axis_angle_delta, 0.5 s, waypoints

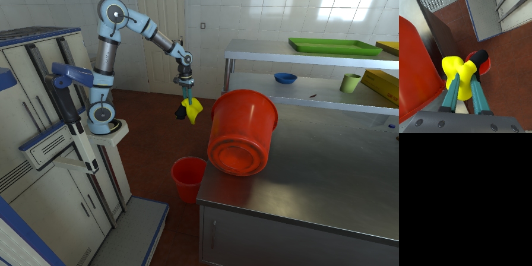R 436 -465 1086, 0 -6 -100, 43 90 -6, 23. Camera -553 -766 1570, 81 19 -56, 23 -97 1

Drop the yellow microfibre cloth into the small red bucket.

position: 3.6 0.5 -4.0; rotation: -0.03 0.57 -0.82 0.6; gripper: 1.4
